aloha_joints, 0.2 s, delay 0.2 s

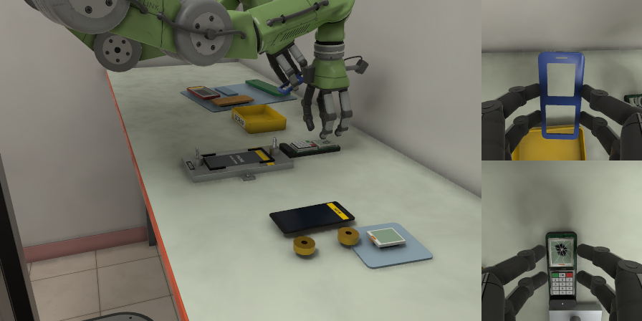R joints -17 17 41 45 137 123 -117, 591 -47 51, 5 1 -100, 1 -100 -1, 35, tips 18 -25 146, 18 25 147, -18 26 147, -18 -26 147. L joints -8 -2 34 89 145 109 -121, 607 128 115, 52 -7 -85, -7 -100 3, 41, tips 19 27 146, 18 -30 146, -18 -30 146, -18 27 146. Torso joints 727. Base. Camera 126 -783 353, 32 85 -41, 94 -34 1
[-0.135, -0.026, 0.594, 1.549, 2.530, 1.895, -2.108, 0.33, 0.019, 0.027, 0.146, 0.018, -0.030, 0.146, -0.018, -0.030, 0.146, -0.018, 0.027, 0.146, -0.290, 0.296, 0.709, 0.787, 2.386, 2.154, -2.040, 0.27, 0.018, -0.025, 0.146, 0.018, 0.025, 0.147, -0.018, 0.026, 0.147, -0.018, -0.026, 0.147, 0.727, 0.000, 0.000, 0.000]

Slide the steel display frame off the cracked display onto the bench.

[-0.136, -0.027, 0.595, 1.550, 2.529, 1.896, -2.108, 0.21, 0.019, 0.000, 0.135, 0.018, 0.011, 0.128, -0.018, 0.011, 0.127, -0.018, -0.011, 0.129, -0.284, 0.389, 0.655, 0.697, 2.384, 2.167, -2.039, 0.27, 0.018, -0.025, 0.146, 0.018, 0.025, 0.147, -0.018, 0.026, 0.146, -0.018, -0.025, 0.147, 0.727, 0.000, 0.000, 0.000]
